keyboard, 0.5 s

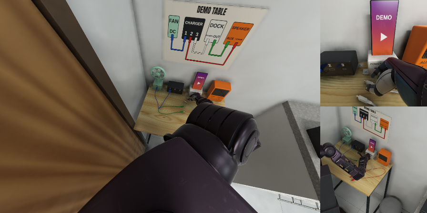R 225 676 462, -54 77 34, 56 3 83, 10, tips 13 23 105, 13 55 105, 6 37 62, -8 33 55, -18 33 50. Base. Head -42 60. Camera 1559, 0 87 50, 100 0 0

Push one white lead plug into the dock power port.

> d3 f14 w4
